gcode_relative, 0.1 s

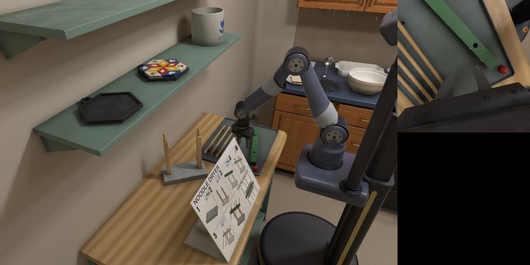R 461 26 947, -6 -12 -99, -97 25 3, 42. Base. Camera 142 1182 1865, 37 -73 -58, -90 -44 -2

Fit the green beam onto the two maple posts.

G91 G1 X-4.2 Y-6.3 Z-0.8 A-3.8 B0.5 C1.4 S42.2
